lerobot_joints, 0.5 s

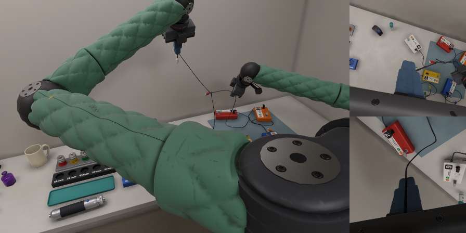R joints 54 33 -59 95 33 -75 -3, 938 -130 245, 61 5 -79, -66 59 -47, 1. L joints 87 43 -70 108 68 -92 -116, 841 171 549, 48 -3 -88, 5 -100 6, 0. Torso joints 848. Camera -66 406 845, 82 -18 -54, -26 -96 -8
{"right_j1.pos": 54.3, "right_j2.pos": 32.5, "right_j3.pos": -58.6, "right_j4.pos": 95.3, "right_j5.pos": 33.0, "right_j6.pos": -74.9, "right_j7.pos": -2.6, "right_grip.pos": 1, "left_j1.pos": 87.0, "left_j2.pos": 43.4, "left_j3.pos": -70.1, "left_j4.pos": 107.8, "left_j5.pos": 67.8, "left_j6.pos": -92.3, "left_j7.pos": -116.5, "left_grip.pos": 0, "t1.pos": 848.4}

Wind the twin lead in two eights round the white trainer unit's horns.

{"right_j1.pos": 54.4, "right_j2.pos": 32.4, "right_j3.pos": -58.6, "right_j4.pos": 95.3, "right_j5.pos": 33.0, "right_j6.pos": -74.9, "right_j7.pos": -2.6, "right_grip.pos": 0, "left_j1.pos": 87.0, "left_j2.pos": 43.4, "left_j3.pos": -70.1, "left_j4.pos": 107.8, "left_j5.pos": 67.8, "left_j6.pos": -92.3, "left_j7.pos": -116.5, "left_grip.pos": 0, "t1.pos": 848.4}
